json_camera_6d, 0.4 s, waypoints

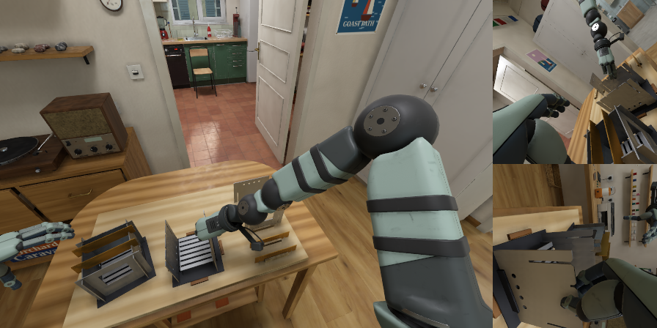R -110 197 569, -23 35 91, -92 23 -32, 0, tips 12 36 104, 20 44 105, 5 44 105, -8 36 47. L -413 197 406, 29 51 81, -64 73 -24, 81, tips 13 22 96, 18 -101 97, 3 -102 98, -10 -102 95. Base. Camera 644, 0 -77 -63
{"right": {"position": [-0.110, 0.197, 0.569], "rotation": [0.317, 0.908, -0.273, -0.921, 0.226, -0.317], "gripper": 0.000, "thumb": [0.012, 0.036, 0.104], "index": [0.020, 0.044, 0.105], "middle": [0.005, 0.044, 0.105], "ring": [-0.008, 0.036, 0.047]}, "left": {"position": [-0.413, 0.197, 0.406], "rotation": [0.714, 0.443, -0.542, -0.636, 0.734, -0.238], "gripper": 0.081, "thumb": [0.013, 0.022, 0.096], "index": [0.018, -0.101, 0.097], "middle": [0.003, -0.102, 0.098], "ring": [-0.010, -0.102, 0.095]}, "base": [0.000, 0.000, 0.000]}

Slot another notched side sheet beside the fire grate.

{"right": {"position": [-0.110, 0.199, 0.571], "rotation": [0.317, 0.909, -0.272, -0.921, 0.226, -0.317], "gripper": 0.000, "thumb": [0.013, 0.046, 0.100], "index": [0.019, 0.038, 0.103], "middle": [0.005, 0.039, 0.103], "ring": [-0.008, 0.035, 0.047]}, "left": {"position": [-0.413, 0.197, 0.406], "rotation": [0.710, 0.449, -0.543, -0.642, 0.729, -0.237], "gripper": 0.081, "thumb": [0.013, 0.023, 0.096], "index": [0.018, -0.101, 0.097], "middle": [0.003, -0.102, 0.097], "ring": [-0.011, -0.103, 0.094]}, "base": [0.000, 0.000, 0.000]}
